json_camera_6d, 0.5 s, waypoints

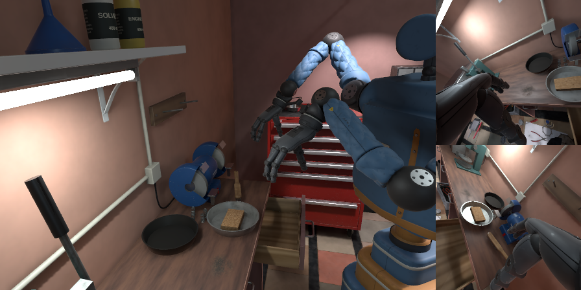R 222 -38 1235, 6 94 34, -95 16 -28, 96, tips 17 -13 122, 29 106 124, 6 107 125, -18 107 121. L 197 73 815, 6 94 34, 95 -16 28, 96, tips 17 13 122, 29 -106 123, 6 -107 125, -18 -107 121. Camera 790, -5 -94 -34
{"right": {"position": [0.222, -0.038, 1.235], "rotation": [0.319, 0.302, -0.898, -0.946, 0.159, -0.283], "gripper": 0.096, "thumb": [0.017, -0.013, 0.122], "index": [0.029, 0.106, 0.124], "middle": [0.006, 0.107, 0.125], "ring": [-0.018, 0.107, 0.121]}, "left": {"position": [0.197, 0.073, 0.815], "rotation": [-0.319, -0.303, 0.898, 0.946, -0.158, 0.283], "gripper": 0.096, "thumb": [0.017, 0.013, 0.122], "index": [0.029, -0.106, 0.123], "middle": [0.006, -0.107, 0.125], "ring": [-0.018, -0.107, 0.121]}}

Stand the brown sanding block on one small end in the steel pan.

{"right": {"position": [0.229, 0.076, 1.276], "rotation": [0.318, 0.302, -0.899, -0.946, 0.158, -0.282], "gripper": 0.096, "thumb": [0.017, -0.013, 0.122], "index": [0.029, 0.106, 0.124], "middle": [0.006, 0.107, 0.125], "ring": [-0.018, 0.107, 0.121]}, "left": {"position": [0.205, 0.185, 0.855], "rotation": [-0.320, -0.303, 0.898, 0.946, -0.158, 0.284], "gripper": 0.096, "thumb": [0.017, 0.013, 0.122], "index": [0.029, -0.106, 0.124], "middle": [0.006, -0.107, 0.125], "ring": [-0.018, -0.107, 0.121]}}
